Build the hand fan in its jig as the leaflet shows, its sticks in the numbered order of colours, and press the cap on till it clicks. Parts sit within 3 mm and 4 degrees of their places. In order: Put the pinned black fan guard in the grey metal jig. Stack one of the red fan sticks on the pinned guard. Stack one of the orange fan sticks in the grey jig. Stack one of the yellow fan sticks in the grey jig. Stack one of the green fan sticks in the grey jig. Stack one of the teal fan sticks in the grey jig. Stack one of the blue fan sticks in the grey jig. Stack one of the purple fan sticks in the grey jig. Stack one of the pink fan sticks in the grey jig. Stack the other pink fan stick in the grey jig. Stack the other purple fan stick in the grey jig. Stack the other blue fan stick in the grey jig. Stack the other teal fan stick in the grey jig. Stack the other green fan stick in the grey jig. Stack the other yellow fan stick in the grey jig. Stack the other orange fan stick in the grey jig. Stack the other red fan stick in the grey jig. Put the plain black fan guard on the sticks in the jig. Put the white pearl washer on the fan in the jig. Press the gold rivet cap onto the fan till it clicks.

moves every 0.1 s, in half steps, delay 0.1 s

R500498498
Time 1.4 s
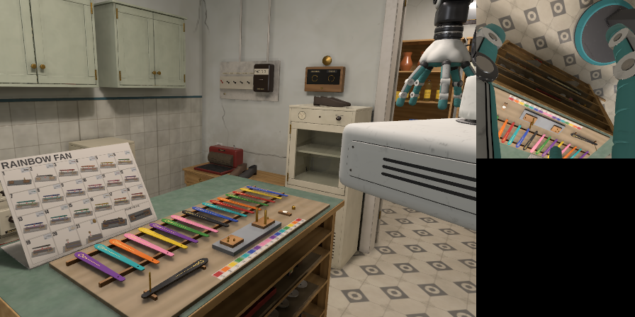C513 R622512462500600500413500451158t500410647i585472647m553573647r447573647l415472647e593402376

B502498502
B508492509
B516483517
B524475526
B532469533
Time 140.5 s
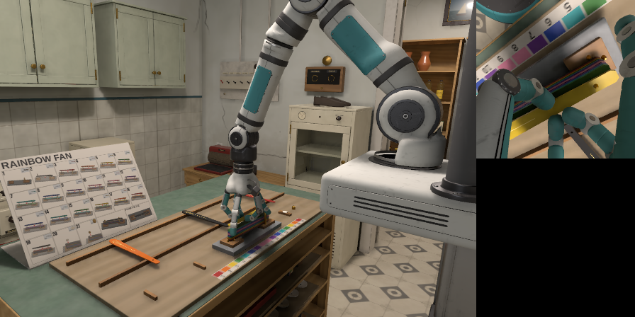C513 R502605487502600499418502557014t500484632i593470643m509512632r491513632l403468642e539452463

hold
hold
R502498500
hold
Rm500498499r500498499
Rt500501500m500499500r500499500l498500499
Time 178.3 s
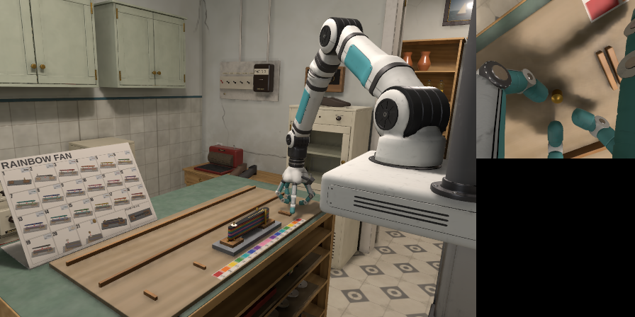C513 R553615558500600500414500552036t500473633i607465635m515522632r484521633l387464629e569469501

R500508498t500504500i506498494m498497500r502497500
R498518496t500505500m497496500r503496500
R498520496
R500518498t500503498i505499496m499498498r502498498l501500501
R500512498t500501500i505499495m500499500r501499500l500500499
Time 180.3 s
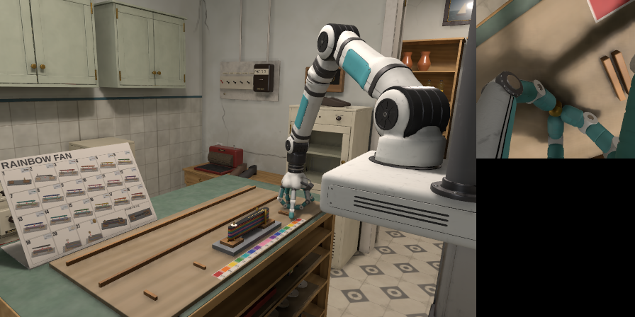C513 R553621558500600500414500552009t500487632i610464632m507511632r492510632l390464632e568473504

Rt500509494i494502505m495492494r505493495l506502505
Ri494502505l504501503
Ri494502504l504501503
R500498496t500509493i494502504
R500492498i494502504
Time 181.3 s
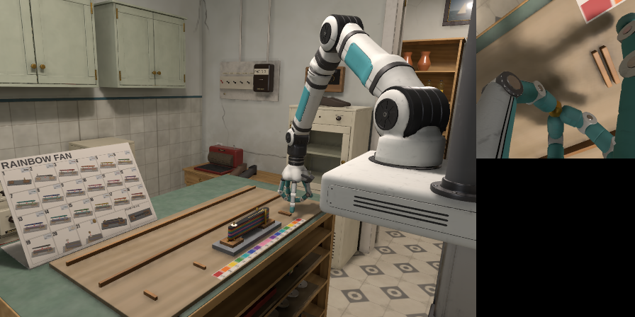C513 R552608556500600500414500552008t500487632i593470644m507510632r493510632l400467640e569464498

R450420430500502500500
R435444408
R430470399500504500500
R428488397
R428496397498504502500
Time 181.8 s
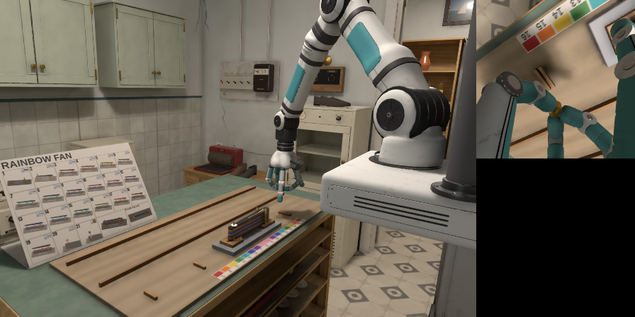C513 R535596533501600501416500554008t500487632i590471645m507510632r493510632l401467640e562450480

R428498397498504502500
R428500397498504500500
R426500396500504500500
R428500397
R428498397498504502500
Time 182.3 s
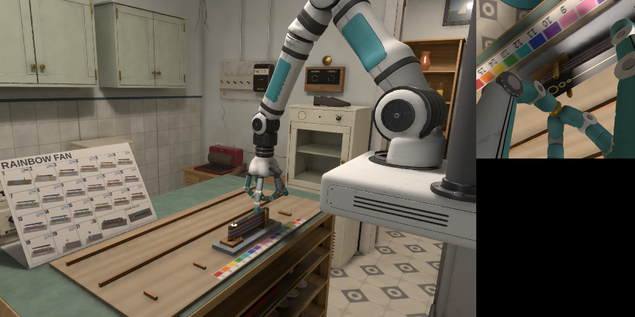C513 R515596505501600501418500557008t500487632i590471645m507510632r493510632l401467640e552446467

R428498397498504502500
R430500399498504502500
R433500407
R448498429498502502500
R467498454
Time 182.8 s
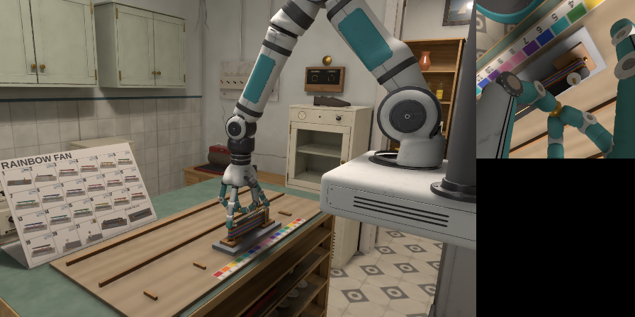C513 R497596480501600501419500559008t500487632i590471645m507510632r493510632l401467640e543446455

R486500480
R498500496
hold
hold
hold
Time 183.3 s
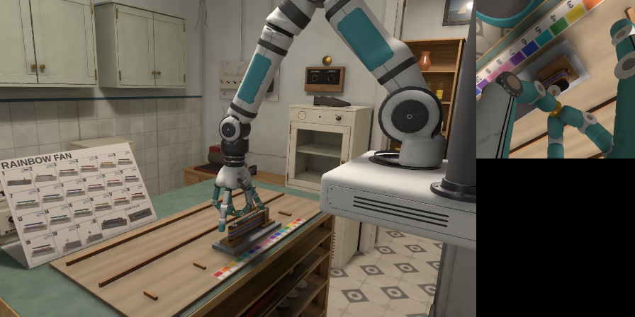C513 R495596477500600500420500559008t500487632i590471645m507510632r493510632l401467640e542446454

hold
hold
R504498502
hold
R504498500
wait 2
R504510500498500504500
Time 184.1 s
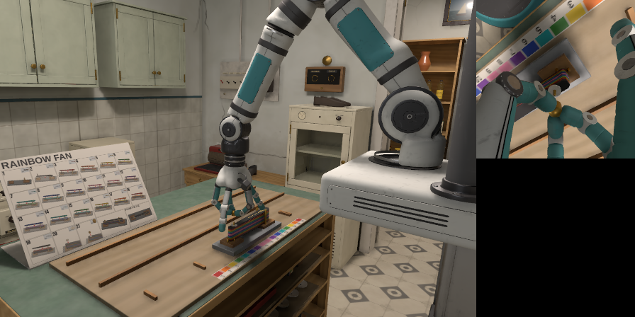C513 R495596477500600500420500559008t500487632i590471645m507510632r493510632l401467640e542446454

R506520503493500505500
R506520503
R502516502
R502512498500500502500
R502508498
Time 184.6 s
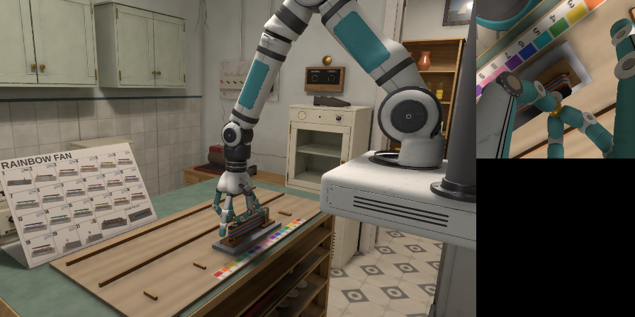C513 R495601477498600497420500559008t500487632i590471645m507510632r493510632l401467640e540449456

R504504500
R504504502i499500500m495491493r505494495
hold
hold
hold
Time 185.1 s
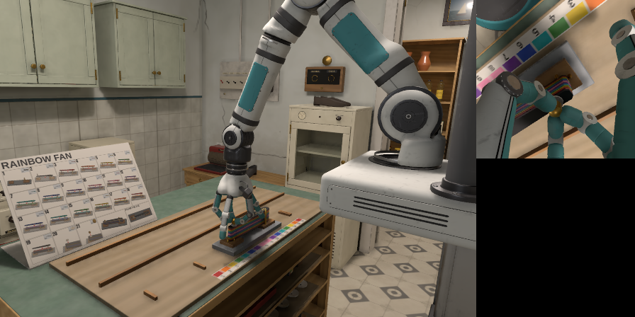C513 R495602477497600497420500559008t500487632i589471645m507510632r493510632l401467640e539449457

R502502500
R502506500
R502508500
R502508500
R504510500
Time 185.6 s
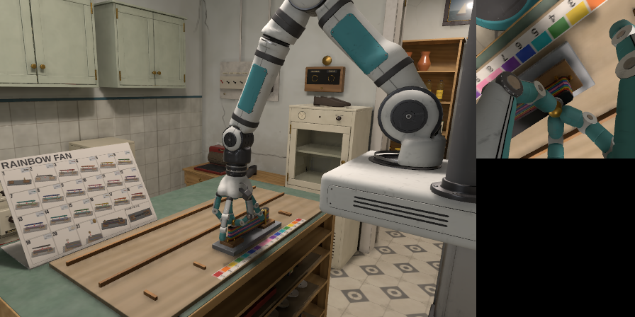C513 R495603477497600497420500559008t500487631i589471645m507510632r493510632l401467640e538450457

R504512500
hold
hold
R504502500
R504496500
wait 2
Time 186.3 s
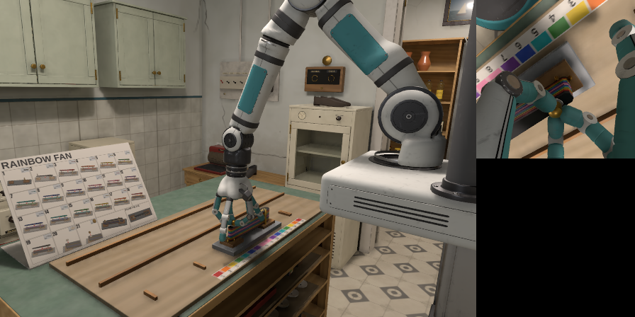C513 R495604477497600497420500559008t500487632i589471645m508510632r493510631l401467640e538450457

R504496498t500507495m496494495r503496497
Rt500502499m499498499r501498499
R502496500t500499500m501500500r500500499
R502496500r500501500
R502494500t500499499m500501499
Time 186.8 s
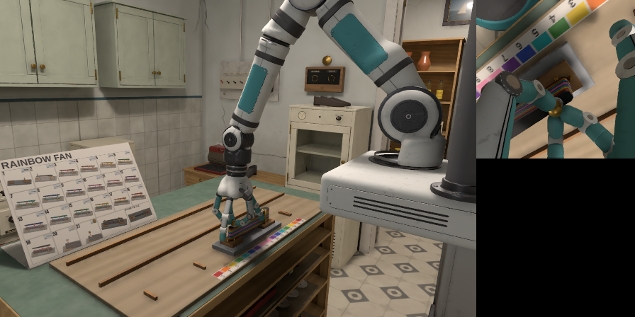C513 R495603477497600497420500559011t500486632i589471645m508510632r492510632l401467640e538450457

R502490500m500501499r499501499
R504478500t500497499m502503499r498503499
R506462499t500493500i508498496m504506500r495506500l496499497
R511442495t500490501i513496492m506508501r494508501l493498495
R518426488t500489501i513496492m507510501r493510501l493498494
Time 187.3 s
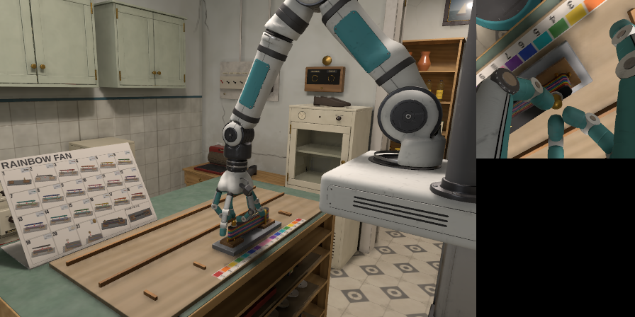C513 R496597477497600497420500559021t500480632i593470643m511515631r489515631l399467639e544445454

R531418480t500490501i513496491m506509501r493509501l493498494
R542420473i510497493l493498494
R540436473t500497500i508498494l494498495
R533454478i506498495l496499496
R520476488
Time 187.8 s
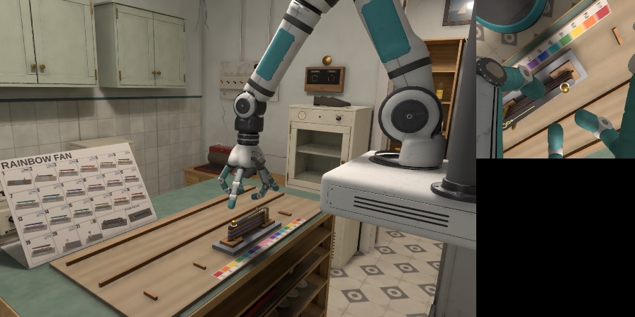C513 R504578471497600497420499559045t500469633i609465632m518524633r482525633l388464630e562434444

hold
R502498500
Rl498499498
Rl498499498
hold
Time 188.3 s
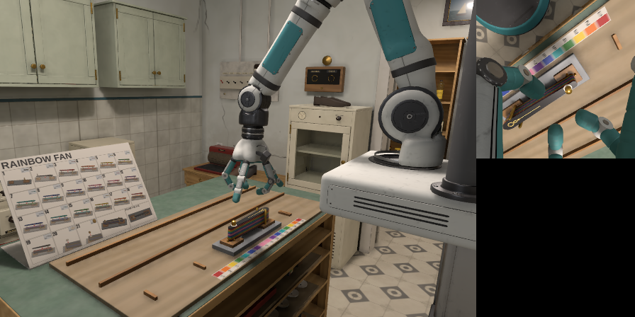C513 R505576470497600497420500559045t500469633i612464630m518525633r482525633l392465633e563433443

Rl496499496
hold
hold
hold
hold
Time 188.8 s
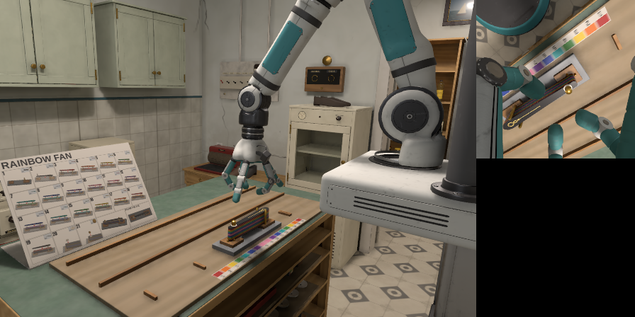C513 R505576470497600497420500559045t500469633i612464630m518525633r482525633l392465633e563433443

hold
hold
hold
hold
hold
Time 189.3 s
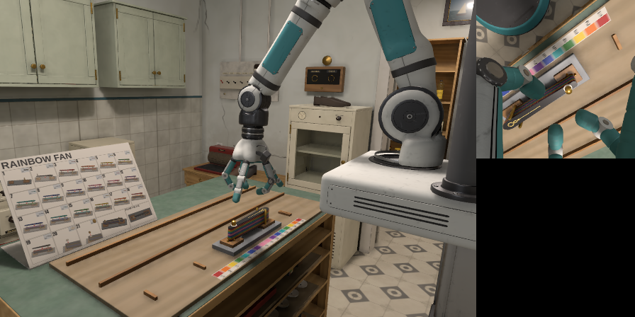C513 R505576470497600497420500559045t500469633i612464630m518525633r482525633l392465633e563433443

done
